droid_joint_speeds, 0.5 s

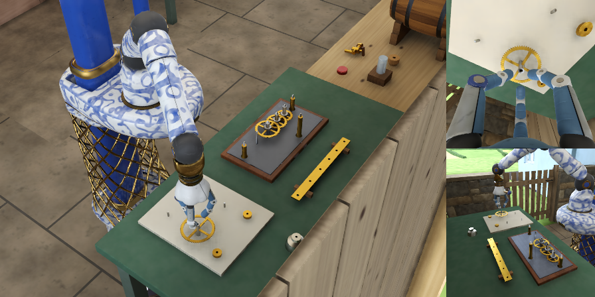R joints 33 42 -1 82 1 55 -33, 514 -295 915, 1 0 -100, 100 -1 1, 29, tips 0 -23 146, 19 11 146, -20 11 146. Torso joints 532. Base. Camera 1177 -970 2094, -45 55 -70, 79 61 -4

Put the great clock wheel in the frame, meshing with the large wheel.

[0.00, 0.09, 0.00, 0.05, 0.00, -0.14, 0.00, 0.94, 0.000, 0.012, -0.004, -0.015, -0.009, -0.006, 0.014, -0.008, -0.005, 0.000, 0.000, 0.000, 0.000]
